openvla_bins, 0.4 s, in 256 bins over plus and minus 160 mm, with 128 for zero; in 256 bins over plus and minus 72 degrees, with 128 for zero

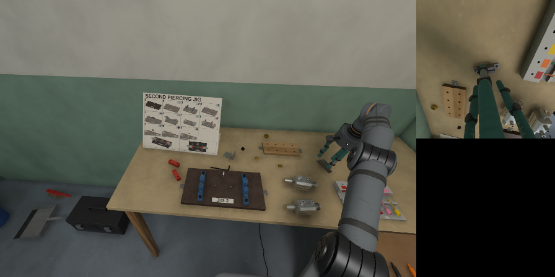R 574 100 874, -6 63 78, 72 56 -40, 57. Base. Camera 714, 0 -75 -66

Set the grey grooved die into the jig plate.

132 129 128 129 128 128 114 128 128 128
